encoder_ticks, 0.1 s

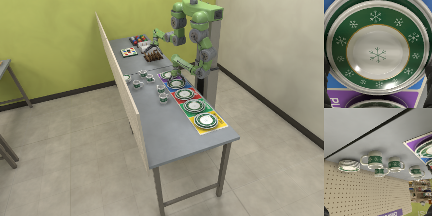R joints 81 0 73 18 141 163 -107, 261 -538 974, 41 53 -74, -79 62 0, 126, tips 18 -101 127, 18 102 128, -18 102 128, -18 -102 129. L joints -64 -35 36 102 132 131 16, 191 -27 855, 0 1 -100, 100 0 0, 126, tips 19 83 142, 18 -83 142, -18 -82 142, -18 82 142. Torso joints 788. Base. Camera 839 1627 1919, -22 -76 -61, -94 33 -7
2967,2046,2880,2254,3650,3899,834,126,18,-101,127,18,102,128,-18,102,128,-18,-102,129,1324,1653,2460,3211,3554,3538,2228,126,19,83,142,18,-83,142,-18,-82,142,-18,82,142,788,0,0,2048

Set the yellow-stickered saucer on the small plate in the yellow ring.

2964,2045,2875,2265,3653,3897,843,126,18,-101,127,18,102,129,-18,102,129,-18,-102,129,1324,1647,2474,3215,3542,3556,2216,126,19,82,142,18,-83,142,-18,-83,142,-18,82,142,789,0,0,2048
